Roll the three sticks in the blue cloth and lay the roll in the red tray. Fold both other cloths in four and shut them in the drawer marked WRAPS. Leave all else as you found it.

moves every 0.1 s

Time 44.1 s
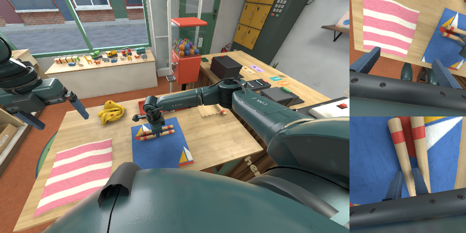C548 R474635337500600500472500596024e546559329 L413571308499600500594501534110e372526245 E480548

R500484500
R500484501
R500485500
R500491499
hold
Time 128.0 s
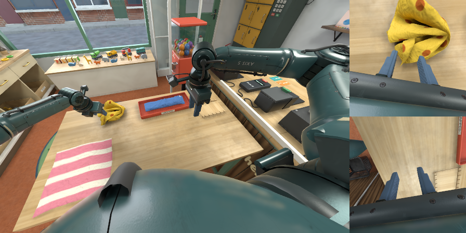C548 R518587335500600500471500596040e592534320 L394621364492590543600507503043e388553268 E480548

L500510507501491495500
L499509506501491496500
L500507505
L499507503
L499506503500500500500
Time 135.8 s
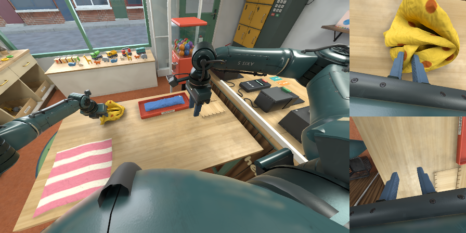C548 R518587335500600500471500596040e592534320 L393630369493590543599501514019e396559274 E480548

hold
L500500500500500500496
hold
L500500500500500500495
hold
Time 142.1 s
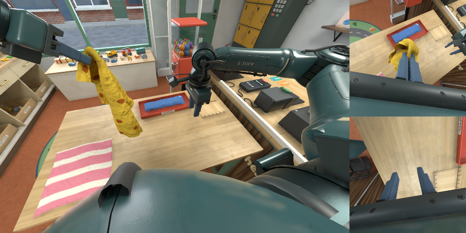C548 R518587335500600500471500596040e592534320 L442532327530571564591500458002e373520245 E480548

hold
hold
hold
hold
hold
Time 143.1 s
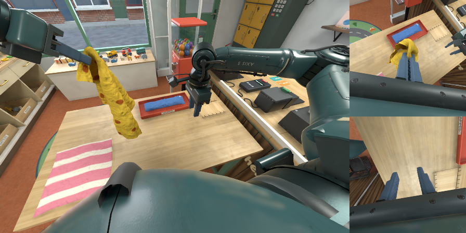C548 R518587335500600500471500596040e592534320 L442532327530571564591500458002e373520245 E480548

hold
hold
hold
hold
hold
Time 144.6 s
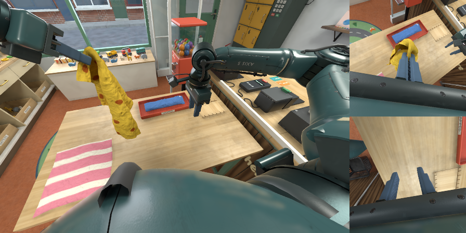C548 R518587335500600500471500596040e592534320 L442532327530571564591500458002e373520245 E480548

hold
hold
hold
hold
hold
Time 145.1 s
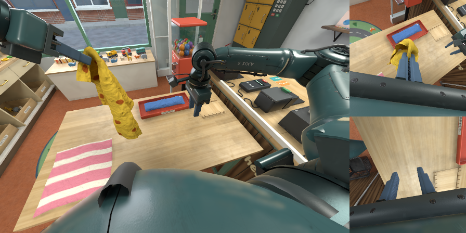C548 R518587335500600500471500596040e592534320 L442532327530571564591500458002e373520245 E480548

hold
hold
hold
hold
R494495501498500507503
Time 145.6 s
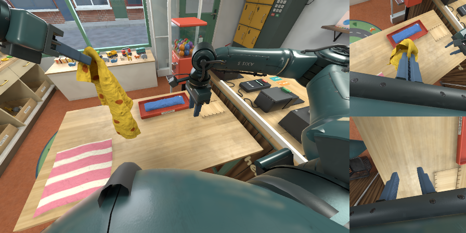C548 R517587335499600500471500596040e592534320 L442532327530571564591500458002e373520245 E480548

R488490501495501515504
R486488501494501518500 L500500500
R485488501495500518500
R485487501496500518500
R485487501495501519504
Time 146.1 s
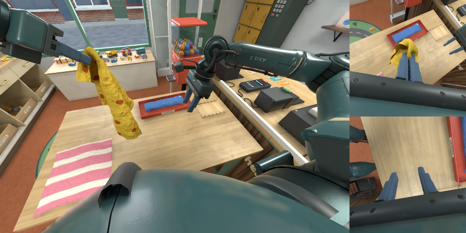C548 R510581335467594491472500596047e598537315 L442532327530571564591500458002e373520245 E480548

R485486502495501519500
R486486502495500518500
R486486502496500518500
R486486502495501518504
R486486501495501518500
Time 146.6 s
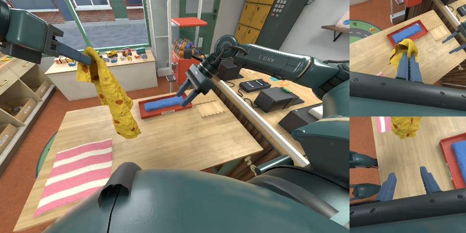C548 R502573336437576483474500596052e603540312 L442532327530571564591500458002e373520245 E480548

R486485501495501518500e507502494
R487485501495500518500e505504495 Le500497498
R487485502495500518504
R488485502495500518500
R488485502496501518500
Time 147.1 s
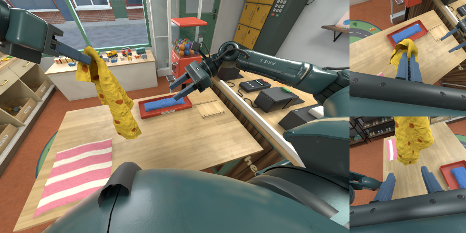C548 R495565337416549478474500597056e605543309 L442532327530571564591500458002e373519244 E480548

R488485502496501518500
R488484502495500518504
R487483502495500518500
R489485502495501517500
R493491501497501511500
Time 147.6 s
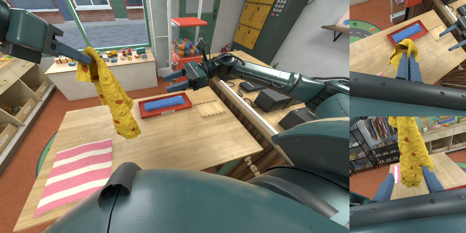C548 R489556338405519476476500597060e604550309 L442532327530571564591500458002e373519244 E480548

R498497500499500504500
hold
R500500500
R499502500500500500503 L500499500
R495511499 L500495500
R491522498500499501500 L501490500501500499500
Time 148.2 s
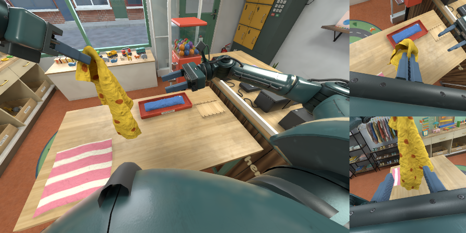C548 R488558338404517476476500597063e603552309 L442531327530571564591500458002e373519244 E480548

R489527498499498501500 L501488501502500499500
R488527497499498501500 L500488501502500499500
R488526497500498502500e491512504 L500488500502500499500
R489527497500499502504 L500488500502500499500
R489527497500499501500 L500488501502500499500
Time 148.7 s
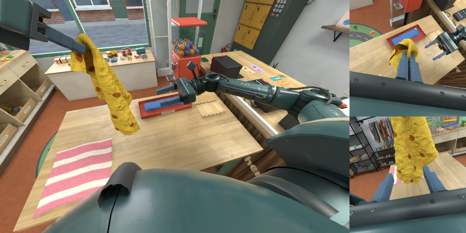C548 R482572337405514473473500596063e598559312 L442524327531568567591500458002e374517244 E480548

R489527497500498501505 L500488501
R489526498500498501500 L500488500502500499500
R489527497499499501500 L500488500
R488527497499499501500 L500488500502500499500
R489525498500499501500 L500488500502501499500
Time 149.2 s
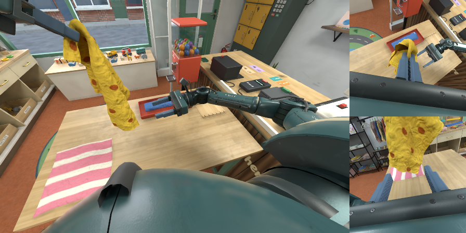C548 R475587335405511470470500595068e591568313 L442518327532565569591500458002e374516245 E480548

R494515499500499501500 L500493501
R498505499500500500503
R500500500500500500500
hold
hold
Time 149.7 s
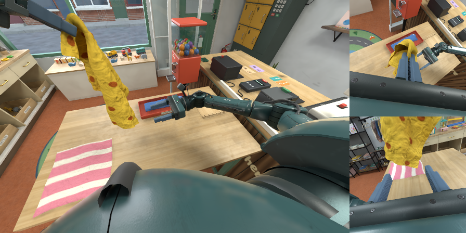C548 R474591335405510469469500595071e589571313 L442516327533564569590500457002e374515245 E480548

hold
hold
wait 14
R498502497500507502497
R496504494500514504495
R497505492500518505500
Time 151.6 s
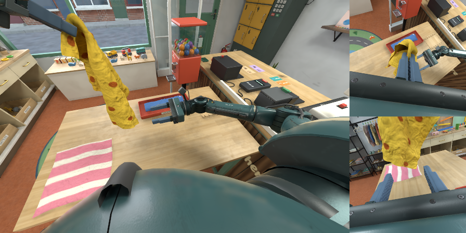C548 R473592333402507482482499598066e591573310 L442516327533564569590500457002e374515245 E480548

R497505492500518505500
R497505492500518505500
R497505492501518505496
R498505492501517505500
R498505492500517505500
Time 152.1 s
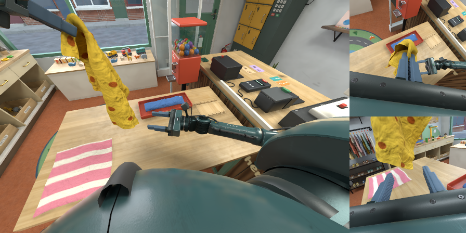C548 R471594329401498515515498599062e596585295 L442516327533564569590500457002e374515245 E480548

R498505492500517505500
R497505492500517505497
R494505494501517504500
R491504496502517503500
R489504497502517503500
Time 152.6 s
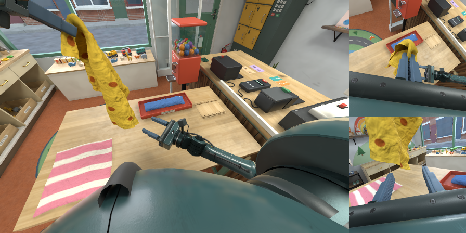C548 R469597326412490546546499589059e586604270 L442516327533564569590500457002e374515245 E480548

R490504497502515502500
R494503498501509501500
hold
Re502500503
Re505498507
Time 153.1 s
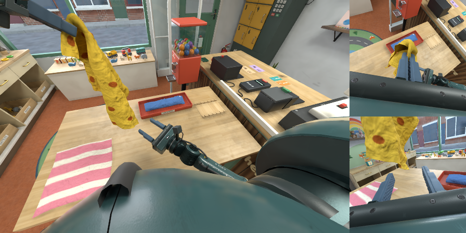C548 R467598326417489555556499583059e576611256 L442516327533564569590500457002e374515245 E480548

R500499500e505498508
Re505498509
Re507497511
Re509495515
R499501500500503501497e505497513
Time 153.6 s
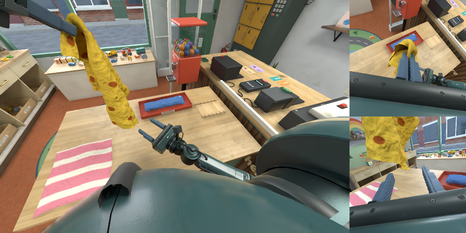C548 R467598326418488556556499583059e579609262 L442516327533564569590500457002e374515245 E480548

R495503498501509502500e490504496
R491504497502514502500e475511477
R490504496502516502500e469512473
R492503496502514502500e477507487
R496501498501508501500e494501509
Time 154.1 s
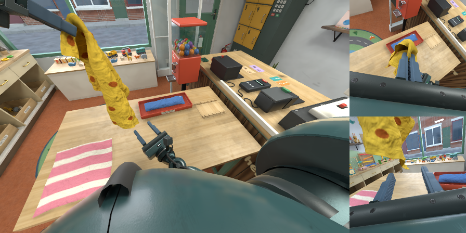C548 R463600324433484573574499567056e569613256 L442516327533564569590500457002e375515245 E480548

Re506497525
R501501501500500500500e510495530 L500500500
R500501500500501500500e505495524
R496502499501507501500e488503501
R493503497501512502500e476508487
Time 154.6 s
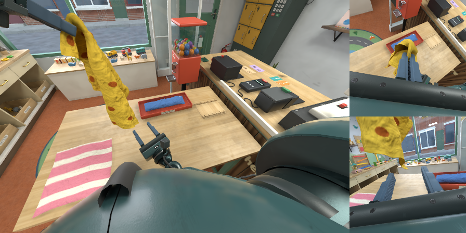C548 R462600324439482578579499562056e570612265 L442516327533564569590500457002e374515245 E480548

R495502497501509502500e483504496
Re497498511
R500501500500501500497e501497516
R496502499501506501497e488502505
R493503497502512501500e476505497
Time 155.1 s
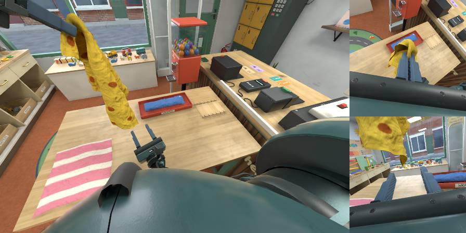C548 R460601323449480584585500552053e564613267 L442516327533564569590500457002e374515245 E480548

R495502497501509501500e481504497
hold
hold
R500500500
hold
hold
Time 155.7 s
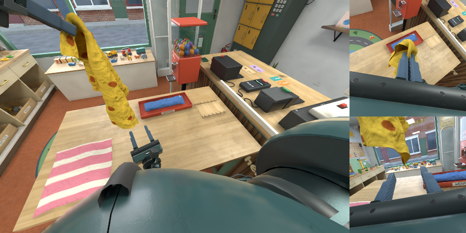C548 R459601323454479586588500547053e559614266 L442516327533564569590500457002e374515245 E480548

R500500500
hold
hold
R497499506
R493497513
R490495517
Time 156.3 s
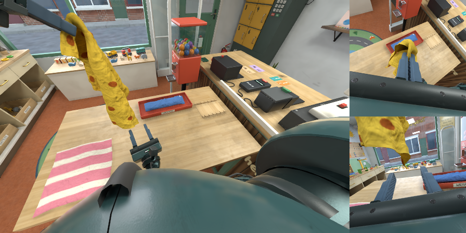C548 R458601325454479586588500547053e558614268 L442516327533564569590500457002e374515245 E480548

R489496517500500500497
R490496517500500500497
R491496517
R490496517
R490496516
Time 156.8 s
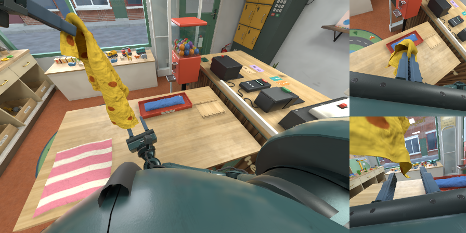C548 R452599335454479586588500547050e551613273 L442516327533564569590500457002e374515245 E480548

R494497511
hold
R500500500
hold
R500500500500500500460
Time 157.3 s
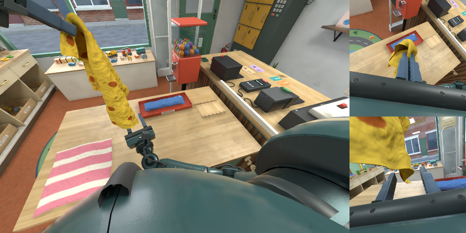C548 R450598337454479586588500547050e550613274 L442516327533564569590500457002e374515245 E480548

R500500500500500500460
R500500500500500500460
R500500500500500500462
hold
hold
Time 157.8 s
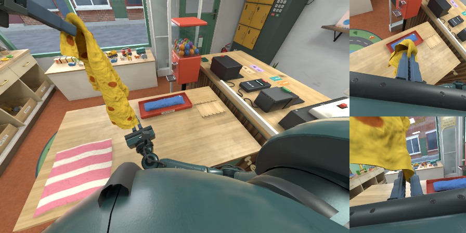C548 R450598337454479586588500547011e549613274 L442516327533564569590500457002e374515245 E480548

hold
hold
hold
hold
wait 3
R506495502499493499500 L496502498
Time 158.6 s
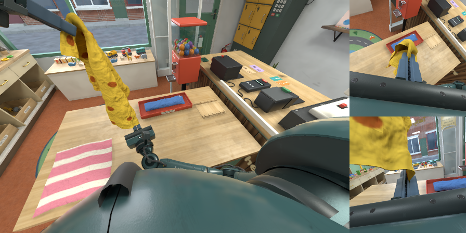C548 R450598337454479586588500547002e549613274 L442516327533564569590500457002e374515245 E480548

R513489503498485498500 L492505496
R517485503498481498500 L491506496
R516484502498481498500 L491506496
R515485502498481498500 L490506496
R516485502498481498500 L490506496
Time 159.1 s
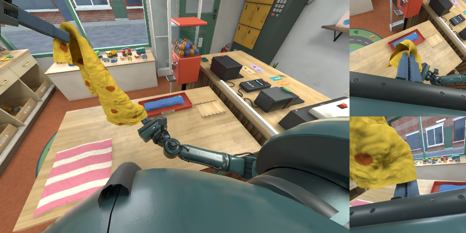C548 R458591339428484568569500572002e571606284 L438519325533564569590500457002e372518240 E480548

R517486502498481498500 L490506496e496502489
R517485502498482498500 L490506496
R517485501498482498500 L490505495
R517485501499481497500 L490507495
R514481501499482495500 L488509495
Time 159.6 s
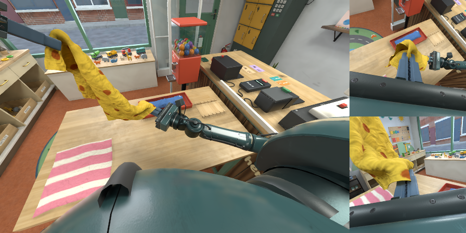C548 R467583339409489540540500592002e589591294 L432522323533564569590500457002e369521235 E480548

R510477502499483493500 L486511495500502500500
R509475502499483492500 L484513494
R510475502499483491500 L484513494500502500500
R511475501499484491500 L486512494500503500500
R512474501500484492500 L486512494500503500500
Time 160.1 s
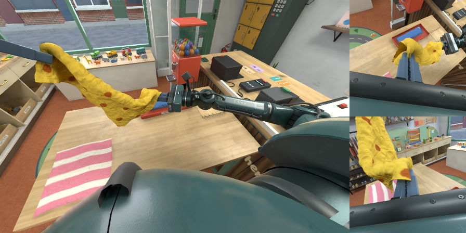C548 R473569340401504510510498600002e598567308 L424529320535564568589500454002e367527227 E480548

R511474501500483492500 L485513494500502500500
R511474501499483491500 L485513494500502500500
R511475500499483491500 L484512494500502500500
R510475500500484491500 L485512494500502500500
R502476499501490489500 L488511495500502500500
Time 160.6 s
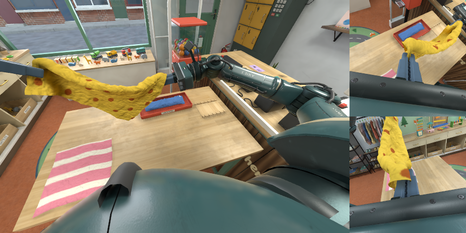C548 R479556340404520479479499598002e596556314 L416535317538564567587500451002e365531218 E480548

R494477497502497487500 L491511496500502500500
R491477495503500485500 L491511496500502501500
R490477495504500485500 L492511496500502501500
R491477497504500485500 L492510497500502500500
R491476497504500485500 L492511497500502500500
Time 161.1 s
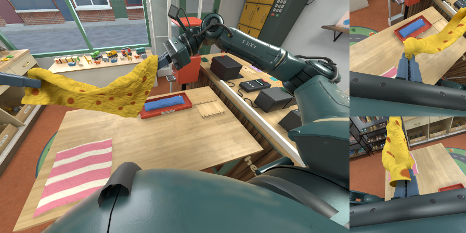C548 R475544339412543478476500597002e588541322 L412541315540564565585500448002e365534213 E480548

R491476497504500485500 L492511497500502500500
R491476496503500485500 L492510496500502500500
R491476496503500485500 L492510496500502500500
R491476496504500485500 L492511497500502500500
R492476496504500485500 L492511497500502500500
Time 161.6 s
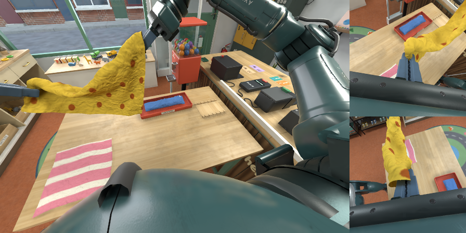C548 R470530336430570483476500597002e574524327 L407547313543564563583500444002e365536209 E480548

R493478497504500486500 L492510497500502500500
R495486498502500491500 L495506498
hold
hold
hold
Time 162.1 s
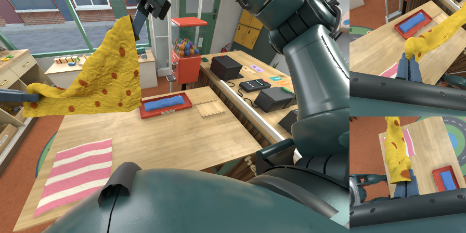C548 R468524336441579485476500597002e566515327 L405550312544564563582500443002e365536207 E480548

hold
hold
hold
L500500500500500500540
L500500500500500500540
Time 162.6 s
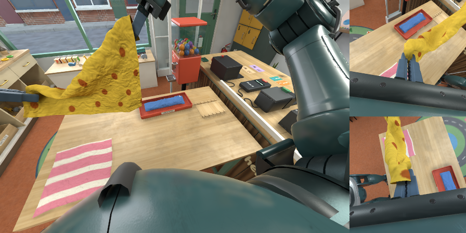C548 R468524335440579485476500597002e566515327 L405550312544564563582500443008e365536207 E480548

L500500500500500500540
L500500500500500500533
hold
hold
hold
